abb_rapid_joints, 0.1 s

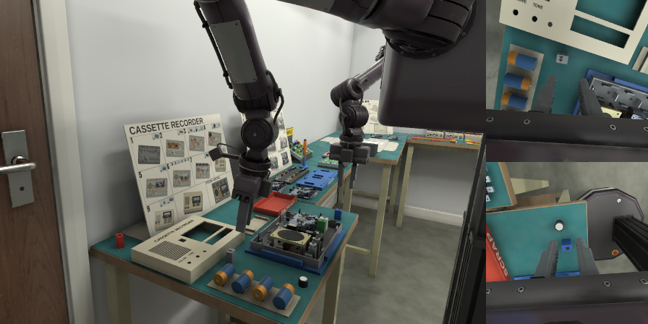R joints 87 74 -124 141 -65 -28 62, 234 -247 887, 0 0 -100, -100 3 0, 25. L joints 104 34 -137 122 -51 -17 2, 373 167 879, 14 2 -99, 21 -98 0, 30. Torso joints 792. Base. Camera 63 758 1183, 46 -86 -24, -88 -48 3
T_ROB_R: MoveAbsJ [87.4,74.4,-124.2,140.7,-65.1,-28.0,62.0], vmax, fine, tool0;
T_ROB_R: g_MoveTo 24.6;
T_ROB_L: MoveAbsJ [104.5,34.4,-136.7,122.4,-50.8,-17.0,1.9], vmax, fine, tool0;
T_ROB_L: g_MoveTo 30.3;
Set_torso [791.9];
Set_base [0.0,0.0,0.0];

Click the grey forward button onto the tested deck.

T_ROB_R: MoveAbsJ [87.5,74.5,-124.1,140.8,-65.2,-27.9,62.0], vmax, fine, tool0;
T_ROB_L: MoveAbsJ [102.5,38.6,-135.5,120.9,-51.1,-17.6,-8.3], vmax, fine, tool0;
Set_torso [790.6];
